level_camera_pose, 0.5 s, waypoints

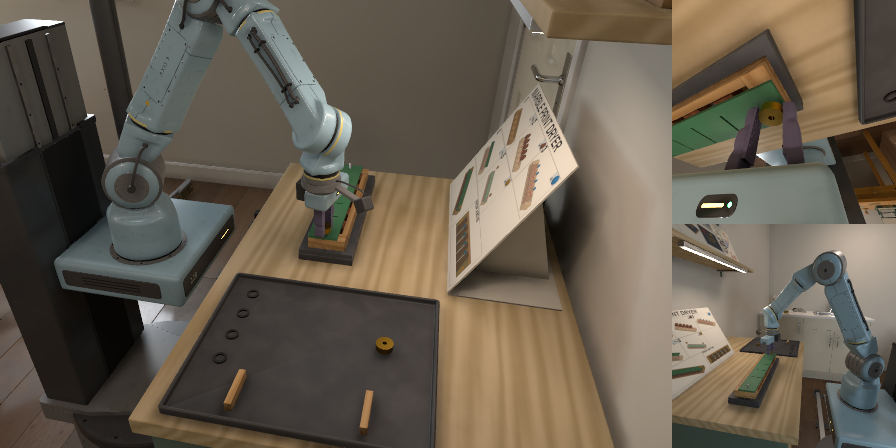R -17 508 802, 0 100 1, -41 0 -91, 25. Base. Camera 575, 1 53 85, 100 -2 0
R496627451500600501459500409025 B500500500

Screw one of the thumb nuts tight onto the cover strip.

R494628451500600501419500442000
